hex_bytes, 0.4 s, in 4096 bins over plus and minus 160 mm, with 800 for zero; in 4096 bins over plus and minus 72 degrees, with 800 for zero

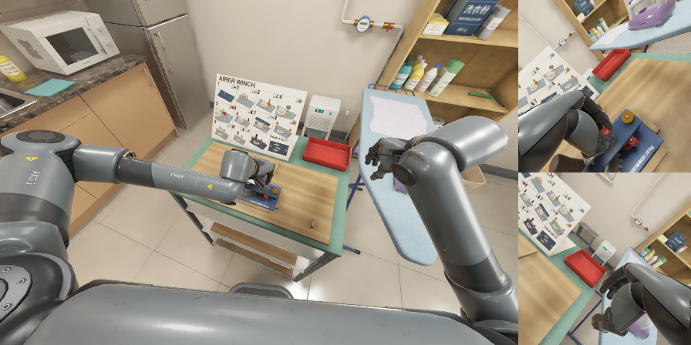R 327 384 312, -1 100 1, 24 -1 97, 38, tips 17 19 124, 26 74 125, 6 74 125, -13 40 66. L 18 521 354, 0 100 1, -58 0 -82, 10, tips 17 -30 124, 24 -54 124, 6 -59 124, -14 -42 56. Camera 614, 0 79 61, 100 0 0

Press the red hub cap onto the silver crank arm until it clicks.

7FF8018018008007FF99D8008008008008008008008008008008008008038067978008007FFFFC7F284483780C7D68168007E28128007F4801
